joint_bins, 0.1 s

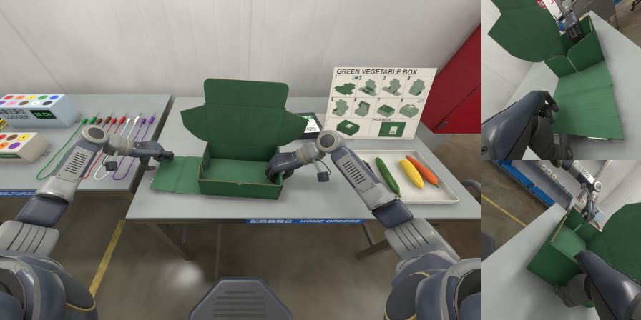R joints 48 52 -72 79 87 -77 -66, 491 -134 19, 2 10 -99, 8 99 10, 4, tips 15 38 123, 19 56 124, 4 58 123, -12 58 121, -29 60 109. L joints 58 61 -70 59 98 -75 -74, 551 311 27, 6 -12 -99, -43 89 -14, 29, tips 16 -17 107, 16 -77 107, 6 -43 74, -10 -40 66, -21 -39 59. Torso joints 514. Base. Head 0 50. Camera 109 1 591, 64 0 -77, 0 -100 0

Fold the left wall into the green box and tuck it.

128 128 128 128 128 128 128 0 128 128 128 128 129 129 128 128 128 128 128 128 128 128 128 127 126 128 125 127 129 125 76 128 128 128 128 128 128 128 128 128 128 128 128 128 128 128 128 128 128 128 128 128
